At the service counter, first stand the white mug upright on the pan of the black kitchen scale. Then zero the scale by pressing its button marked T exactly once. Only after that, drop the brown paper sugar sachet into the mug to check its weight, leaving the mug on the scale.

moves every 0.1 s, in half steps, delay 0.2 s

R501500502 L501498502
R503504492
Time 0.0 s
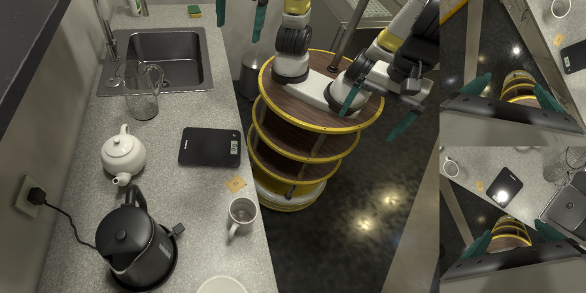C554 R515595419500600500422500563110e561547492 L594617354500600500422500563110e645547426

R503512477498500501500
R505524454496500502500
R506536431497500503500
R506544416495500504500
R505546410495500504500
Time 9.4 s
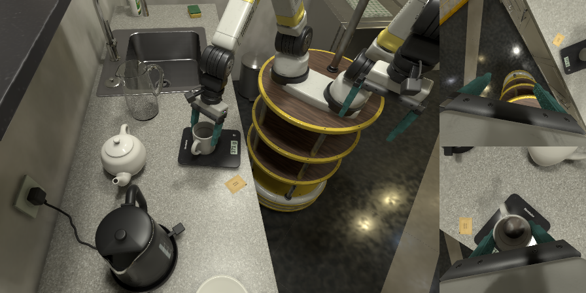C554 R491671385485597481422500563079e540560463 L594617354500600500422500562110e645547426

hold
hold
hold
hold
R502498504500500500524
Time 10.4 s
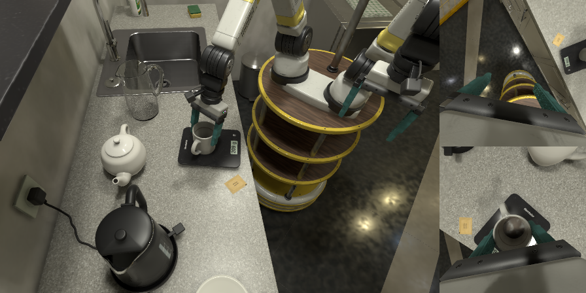C554 R491671385485597481422500563085e540560463 L594617354500600500422500562110e645547426

R503498501
R503484503501500497500
R502466504503500497500
R502440504506500495500
R510422507510500493465
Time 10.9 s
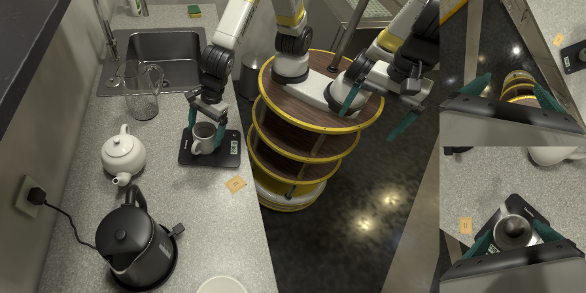C554 R491667385486597482422500563103e541559464 L594617354500600500422500562110e645547426

R538436520511500491500
R568462535512500488460
R588486544515500489460
R593502546513500490460
R584524541511500491460
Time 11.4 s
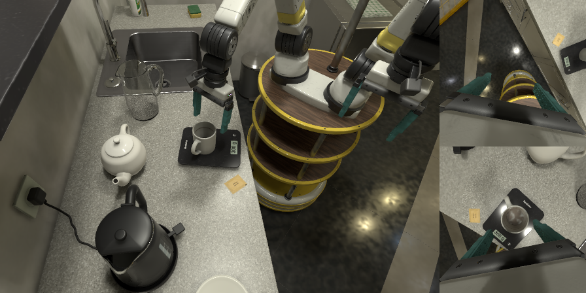C554 R501654390494599491422500563082e547555469 L594617354500600500422500562110e645547426

R568544535509500491460
R543564522506500495460
R521576512504500498468
R507582506
R501580502
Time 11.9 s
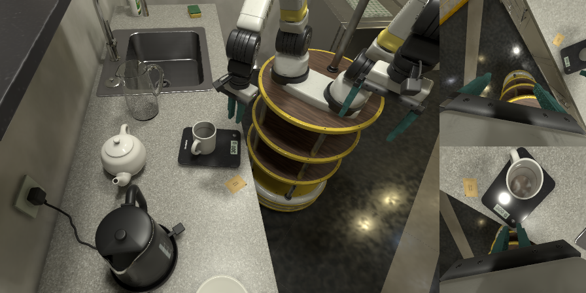C554 R518665398500600500422500563003e549554468 L594617354500600500422500562110e645547426

R501564502
R501544502
R501522502
R501508502
hold
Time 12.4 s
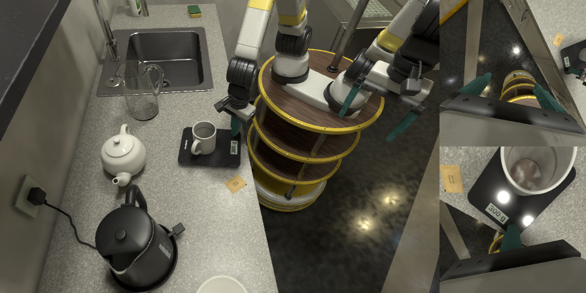C554 R519683399500600500422500563000e545558461 L594617354500600500422500562110e645547426

hold
hold
R501502502
R501508502
R499510503
R501510502
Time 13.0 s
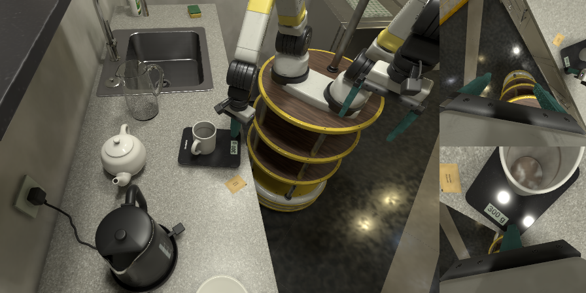C554 R519684399500600500422500563000e544559461 L594617354500600500422500562110e645547426

R501510502
R501512502
R501500502
hold
R501500502
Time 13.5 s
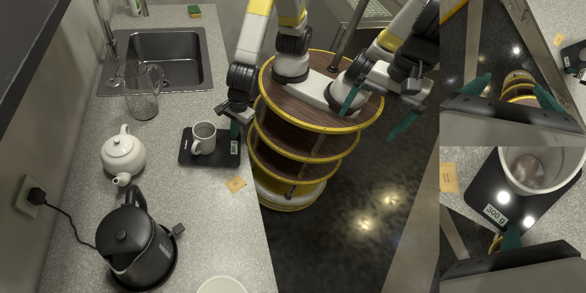C554 R519685399500600500422500563000e544559460 L594617354500600500422500562110e645547426

hold
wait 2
R501494502
R501484502
R501470502
R501460502
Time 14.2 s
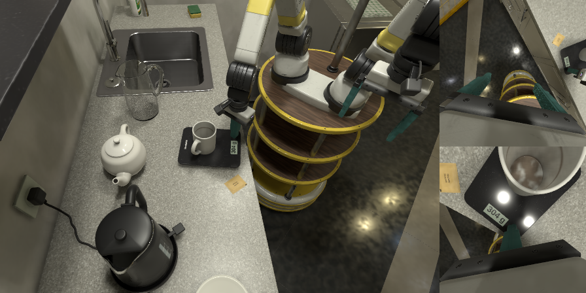C554 R519683399500600500422500563000e545559461 L594617354500600500422500562110e645547426

R501472502
R501490502
R501498502
hold
R501496502
R501482502497494499500
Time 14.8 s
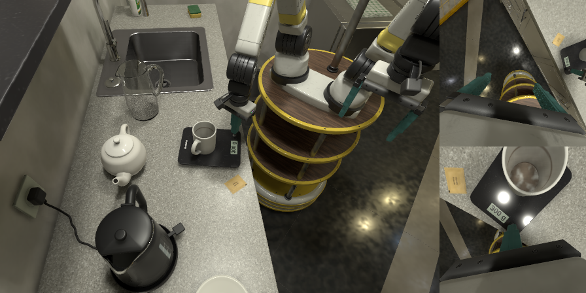C554 R519678399500600500422500563000e546557464 L594617354500600500422500562110e645547426

R501464502497488499500
R502442504500478500500
R501424502500470500500
R500416496500466500500
R501422487500464500510
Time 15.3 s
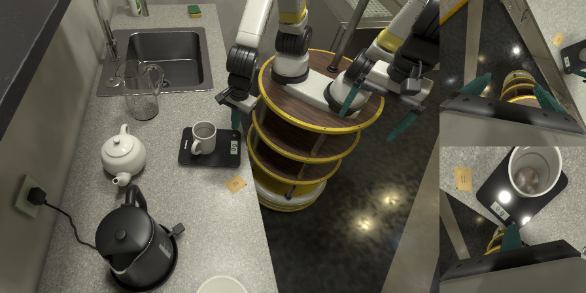C554 R519669399500600499415500552000e548554470 L594617354500600500422500562110e645547426

R501442464500464500500
R500464443501464502521
R500486423503464501500
R499500410500464500523
R500504403500464500500
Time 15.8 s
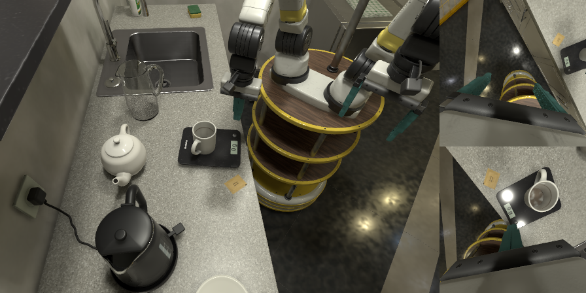C554 R519653386500600500402500518021e547556465 L594617354500600500422500562110e645547426

R501504405500464500511
R500506408498464501500
R498510413498464501512
R501522425498464501500
R500538441498464501511
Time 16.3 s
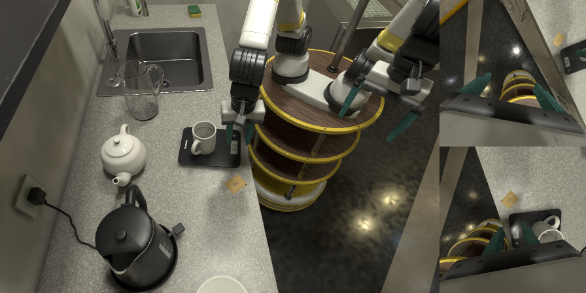C554 R518654363500600500401500487054e541570444 L594617354500600500422500562110e645547426

R500558461498464501500
R499574478498464501510
R499580494498466501500
R501580502498468501505
R502564504498474501500
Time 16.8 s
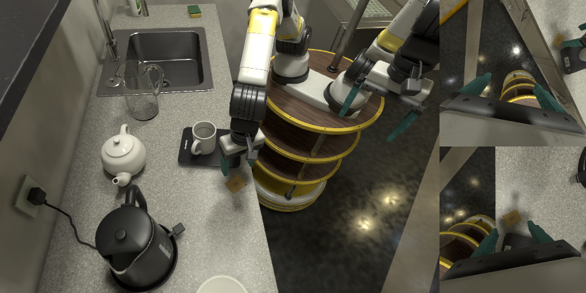C554 R518669350500600500411500454077e537581434 L594617354500600500422500562110e645547426

R501542502500484500500
R501520502500492500500
hold
hold
hold
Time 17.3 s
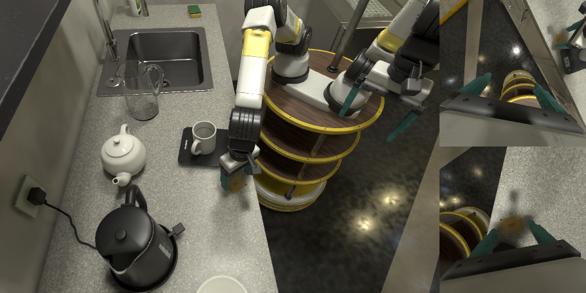C554 R518682350500600500421500439082e535584432 L594617354500600500422500562110e645547426

hold
hold
R499498503
R500498504
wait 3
R501510502
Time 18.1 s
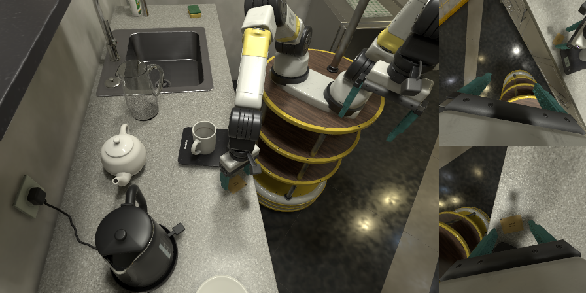C554 R518682350500600500420500440082e535584432 L594617354500600500422500562110e645547426

R503520503
R505524502
R503522503
R502522504
R501518502
R501510502
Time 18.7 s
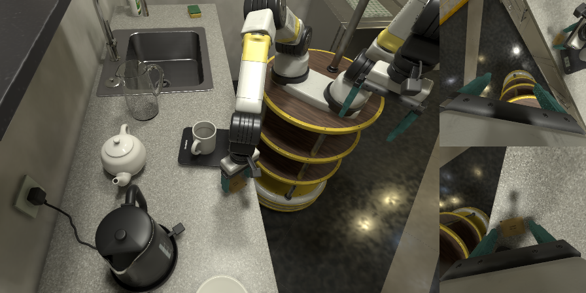C554 R519687350500600500420500440082e534586431 L594617354500600500422500562110e645547426

hold
hold
R499498503500502500460
R501498502500502500460
R501498502500500500460
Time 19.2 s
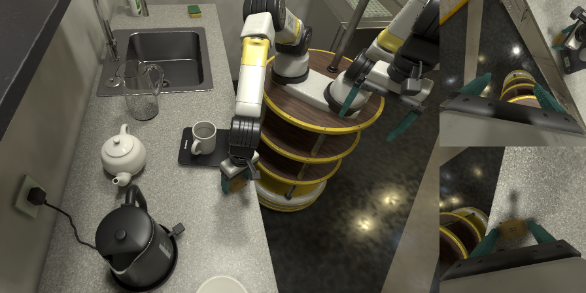C554 R519689350500600500420500440082e534586430 L594617354500600500422500562110e645547426

hold
R501498502500500500460
R501500502500500500490
R501498502500500500490
R499498503499500498490
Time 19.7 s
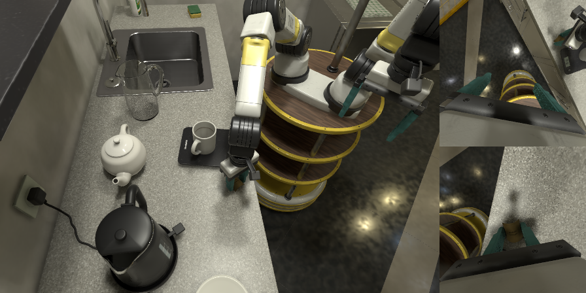C554 R519689350500600500420500440042e534587430 L594617354500600500422500562110e645547426

R501498502499500498490
R501498502498500501490
R502498504498500501490
R500498504500500500492
R499498503500500500492
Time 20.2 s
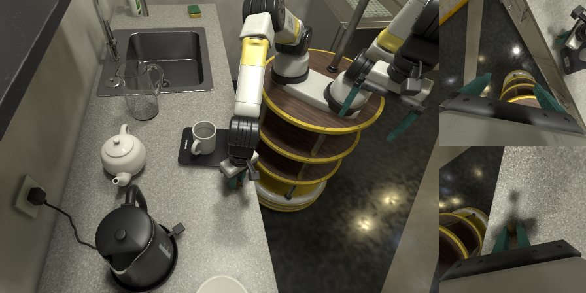C554 R519689350500600499420500440016e534586431 L594617354500600500422500562110e645547426

R501500502500500500495
hold
R501498502
hold
hold
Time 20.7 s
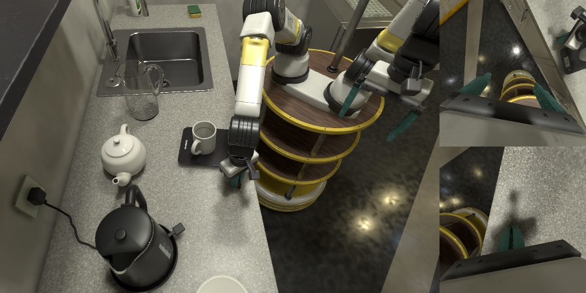C554 R519689350500600500420500440005e534586431 L594617354500600500422500562110e645547426

R501496502
R501480502
R500458504
R494432511
R490414518
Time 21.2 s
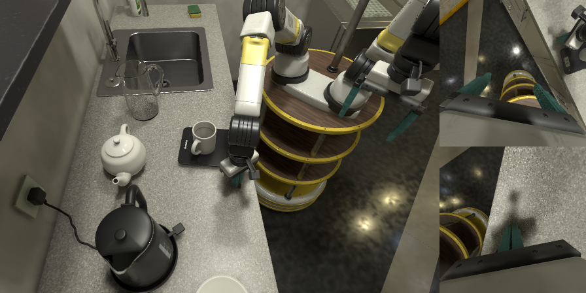C554 R519686350500600500420500440002e535585432 L594617354500600500422500562110e645547426

R486400522
R481398526
R476400535
R470410544
R456434562
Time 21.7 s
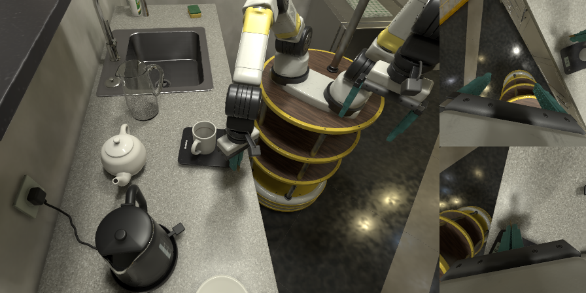C554 R515662355500600499420500440002e536575441 L594617354500600500422500562110e645547426

R442460577
R438482585
R438496585
R441508579
R450518569
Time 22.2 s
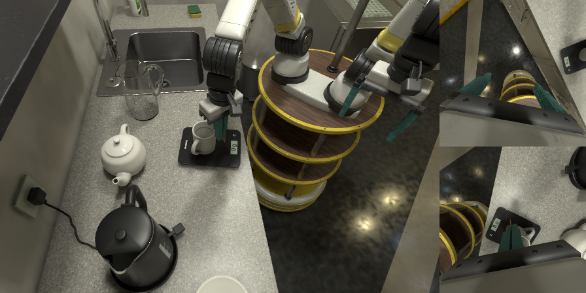C554 R501650374500600499420500440002e533566457 L594617354500600500422500562110e645547426

R468530545
R486534522
R498522505
R501506502
hold
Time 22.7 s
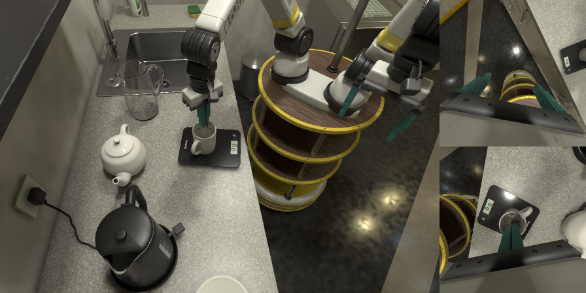C554 R491656386501600500420500440002e531566462 L594617354500600500422500562110e645547426

hold
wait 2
R504500500
hold
R503498501
hold
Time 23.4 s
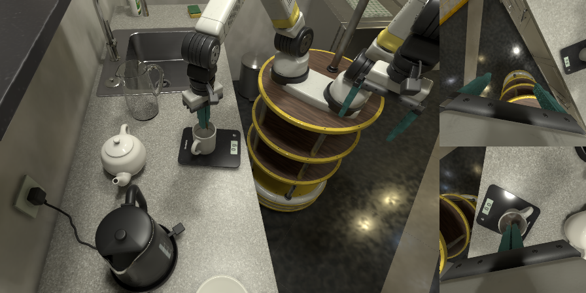C554 R492657386500600500420500440002e531566462 L594617354500600500422500562110e645547426

hold
hold
hold
hold
hold
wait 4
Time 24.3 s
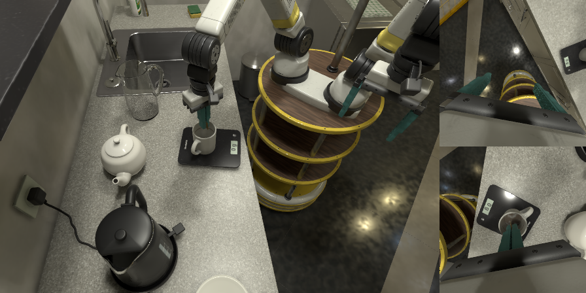C554 R492657386501600500420500440002e531566462 L594617354500600500422500562110e645547426

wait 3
R500514500
R502528499
R503534501
R501530502501500502525
R501518502
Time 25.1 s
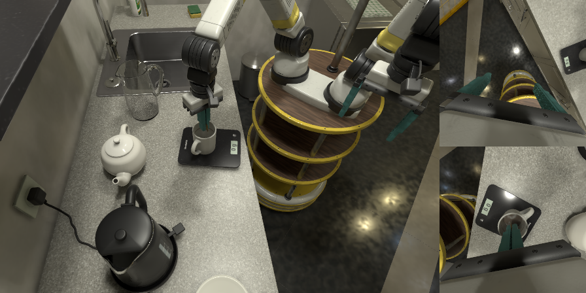C554 R492661385501600500420500440002e530567461 L594617354500600500422500562110e645547426

R501504502
hold
R501498502
hold
R501496502
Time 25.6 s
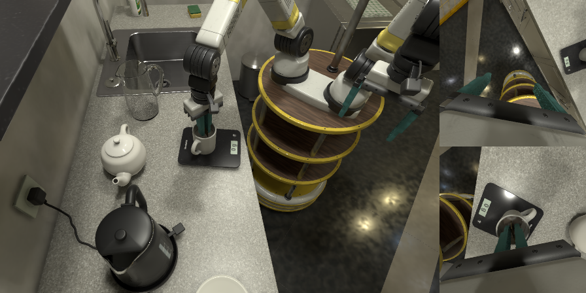C554 R492664386500600500420500440027e529567460 L594617354500600500422500562110e645547426

R501484502
R501470502500500500506
R503458501
R503450503500500500524
R505434511
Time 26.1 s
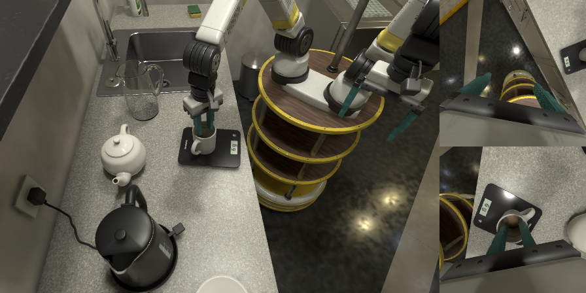C554 R492660386500600500420500440033e530566461 L594617354500600500422500562110e645547426

R509420525500500500526
R516420545
R525428565500500500523
R527436574
R525442570499500498510
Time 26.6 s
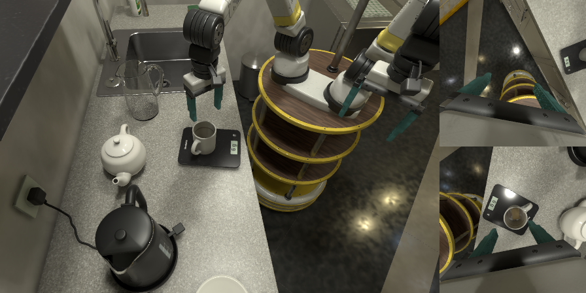C554 R494641392500600500420500440090e538558471 L594617354500600500422500562110e645547426

R520456554
R515470537
R508486518
R503496507
hold
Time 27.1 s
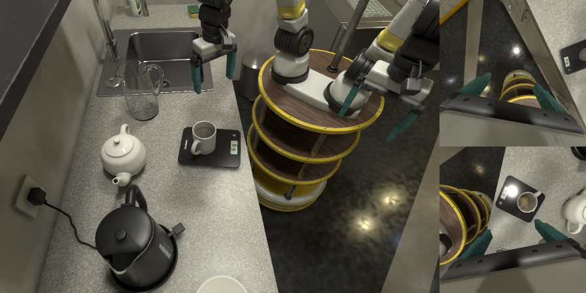C554 R499629406500600499420500440110e546552482 L594617354500600500422500562110e645547426

hold
R501498502
hold
hold
hold
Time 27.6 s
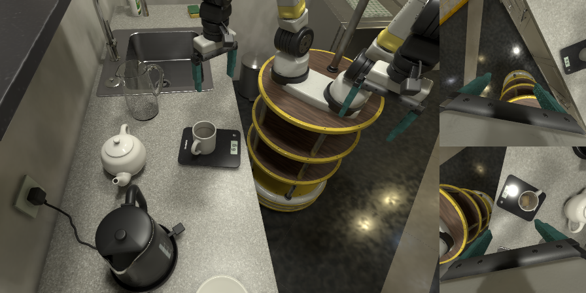C554 R499629407500600499420500440110e546552482 L594617354500600500422500562110e645547426

hold
hold
hold
hold
hold
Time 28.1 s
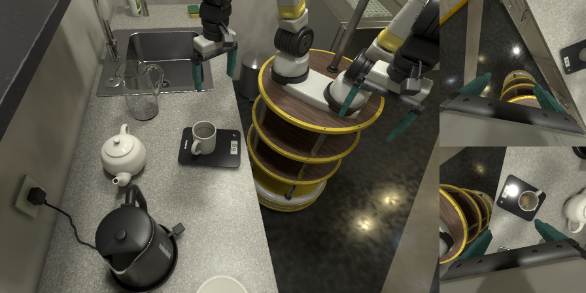C554 R499629407500600500420500440110e546552482 L594617354500600500422500562110e645547426

done
